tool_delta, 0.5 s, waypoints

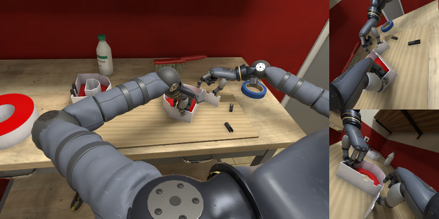R 204 519 709, -50 87 0, -83 -47 30, 29, tips 14 16 124, 15 76 125, 6 43 74, -10 40 66, -21 39 60. L 104 533 576, 0 100 1, -60 1 -80, 0, tips 16 -41 123, 21 -53 125, 4 -50 125, -12 -46 121, -27 -49 109. Base. Camera 587, 4 67 74, 100 -6 0

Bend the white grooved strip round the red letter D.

R514503517541513507493t501502500i500491500m500500500l500500500 L501500502499500500500t502457471i498529483m502514491r500505497l500499500 B500500500
